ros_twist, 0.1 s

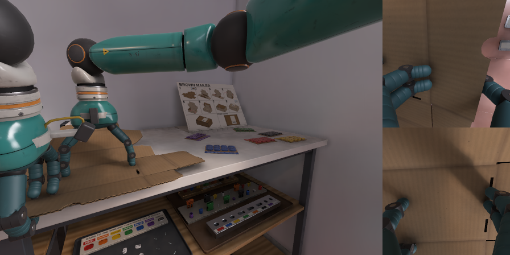R 590 -29 803, 0 -1 -100, 0 -100 1, 118, tips 0 -68 145, 12 67 146, -12 67 147. L 472 52 793, 21 0 -98, -98 2 -21, 41, tips 0 30 130, 12 -28 130, -12 -28 131. Base. Camera 175 -44 955, 86 -47 -18, -48 -88 0

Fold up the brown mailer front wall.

right_twist: {linear: {x: 0.000, y: 0.001, z: -0.030}, angular: {x: 0.00, y: 0.00, z: 0.00}}
right_gripper: {position: 0.118}
right_thumb: {thumb_x: 0.000, thumb_y: 0.000, thumb_z: 0.000}
right_index: {index_x: 0.000, index_y: 0.000, index_z: 0.000}
right_middle: {middle_x: 0.000, middle_y: 0.000, middle_z: 0.000}
left_twist: {linear: {x: 0.000, y: 0.000, z: 0.000}, angular: {x: 0.00, y: 0.00, z: 0.00}}
left_gripper: {position: 0.040}
left_thumb: {thumb_x: 0.000, thumb_y: 0.000, thumb_z: 0.000}
left_index: {index_x: 0.000, index_y: 0.000, index_z: 0.000}
left_middle: {middle_x: 0.000, middle_y: 0.000, middle_z: 0.000}
cmd_vel: {linear: {x: 0.000, y: 0.000}, angular: {z: 0.00}}
